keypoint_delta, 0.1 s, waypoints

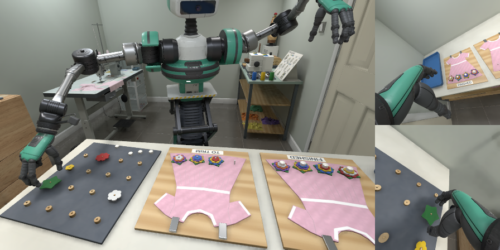R -477 414 481, 0 100 -2, -33 -2 -94, 65, tips 15 7 125, 24 87 125, 7 87 125, -10 40 66, -21 39 59. L 461 43 702, 0 100 0, -13 0 99, 96, tips 15 12 123, 21 -106 124, 4 -106 125, -13 -107 122, -28 -104 102. Base. Camera 1264, -1 45 89, 100 3 0

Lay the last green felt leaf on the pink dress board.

R501500501498500493500499502t500500500i500499500m500499500r500500500l500500500 L500500500500501500501501500 B500501500
